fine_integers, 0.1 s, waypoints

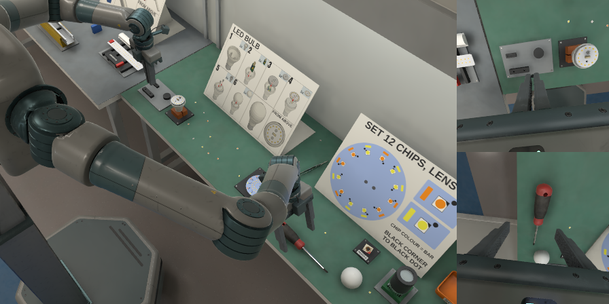R 498 -609 71, -2 -36 -93, 100 -5 0, 100. L 547 179 107, 0 0 -100, -1 -100 0, 6. Base. Camera -62 -924 1277, 41 45 -79, 74 -67 0
49800,-60920,7085,20751,19760,-3869,10037,54731,17869,10730,31389,-218,66,595,0,0,0

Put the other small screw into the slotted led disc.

49858,-60962,7031,20765,19792,-3715,10037,55442,7925,11691,31375,-338,-36,0,1,58,4
